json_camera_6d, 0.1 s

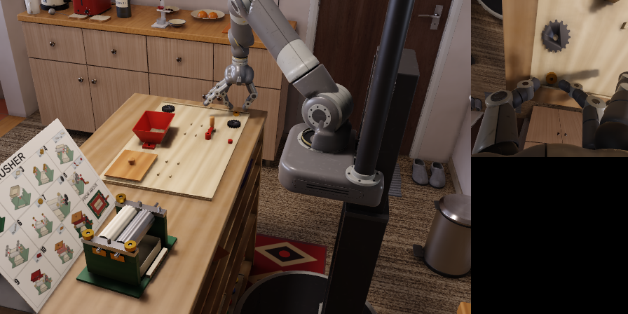R 9 -209 1872, -4 84 53, -100 -7 4, 35, tips 0 -31 176, 30 124 157, 0 28 178, -30 124 157. Base. Camera 877, 4 -85 -53
{"arm": {"position": [0.009, -0.209, 1.872], "rotation": [-0.069, 0.531, -0.844, -0.997, -0.073, 0.036], "gripper": 0.035, "thumb": [0.000, -0.031, 0.176], "index": [0.030, 0.124, 0.157], "middle": [0.000, 0.028, 0.178], "ring": [-0.030, 0.124, 0.157]}, "base": [0.000, 0.000, 0.000]}

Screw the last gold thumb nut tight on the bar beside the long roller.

{"arm": {"position": [0.004, -0.196, 1.881], "rotation": [-0.069, 0.531, -0.844, -0.997, -0.072, 0.036], "gripper": 0.035, "thumb": [0.000, -0.031, 0.176], "index": [0.030, 0.124, 0.157], "middle": [0.000, 0.028, 0.178], "ring": [-0.030, 0.125, 0.158]}, "base": [0.000, 0.000, 0.000]}
